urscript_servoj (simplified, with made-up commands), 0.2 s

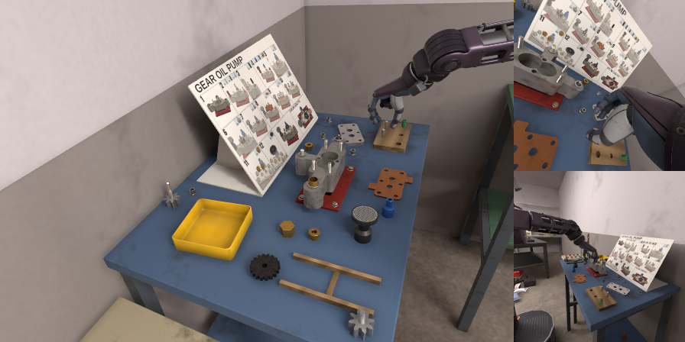R joints 110 88 -116 110 57 -60 53, 455 -435 125, 0 -5 -100, 93 -37 2, 27, tips 12 19 105, 20 59 105, 5 59 105, -9 34 56, -18 33 50. Torso joints 680. Base. Camera 373 333 518, 41 -71 -57, -90 -43 -10
servoj([1.9159, 1.5397, -2.0254, 1.9233, 0.9883, -1.0400, 0.9228])
rq_move(169)
set_thumb([0.012, 0.019, 0.105])
set_index([0.020, 0.059, 0.105])
set_middle([0.005, 0.059, 0.105])
set_ring([-0.009, 0.034, 0.056])
set_little([-0.018, 0.033, 0.050])
set_torso([0.680])
set_base([0.000, 0.000, 0.0000])

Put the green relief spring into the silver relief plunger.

servoj([1.8975, 1.5892, -1.9881, 1.7775, 1.0132, -1.0366, 0.8887])
set_ring([-0.009, 0.034, 0.055])
set_base([0.000, 0.000, -0.0001])
